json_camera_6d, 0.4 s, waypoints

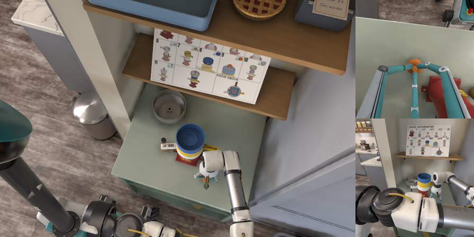R 135 275 1449, 0 38 93, -75 -61 25, 12, tips 0 -12 199, 10 6 200, -12 7 199. Base. Camera 1474, 0 -38 -93
{"arm": {"position": [0.135, 0.275, 1.449], "rotation": [-0.661, 0.695, -0.284, -0.751, -0.612, 0.248], "gripper": 0.012, "thumb": [0.000, -0.012, 0.199], "index": [0.010, 0.006, 0.200], "middle": [-0.012, 0.007, 0.199]}, "base": [0.000, 0.000, 0.000]}

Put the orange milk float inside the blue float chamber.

{"arm": {"position": [0.135, 0.272, 1.442], "rotation": [-0.661, 0.695, -0.284, -0.751, -0.612, 0.248], "gripper": 0.000, "thumb": [0.000, -0.003, 0.196], "index": [-0.002, -0.001, 0.194], "middle": [0.002, -0.001, 0.194]}, "base": [0.000, 0.000, 0.000]}
